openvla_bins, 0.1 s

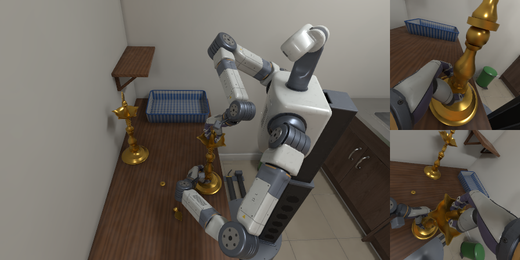R 76 34 900, -4 76 65, -66 -51 56, 20, tips 13 27 125, 24 63 126, 6 62 126, -10 42 56, -22 42 51. L 61 238 1073, 68 31 66, 30 70 -65, 41, tips 16 -17 124, 25 -77 125, 7 -70 126, -10 -43 56, -22 -42 51. Base. Camera 1721, 4 -76 -64

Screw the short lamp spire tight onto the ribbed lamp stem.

128 128 128 129 103 106 97 128 126 128 128 130 128 128 132 128 128 127 129 128 127 130 128 128 128 128 128 128 68 128 128 128 128 128 128 128 128 128 128 128 128 128 128 128 128 128 128
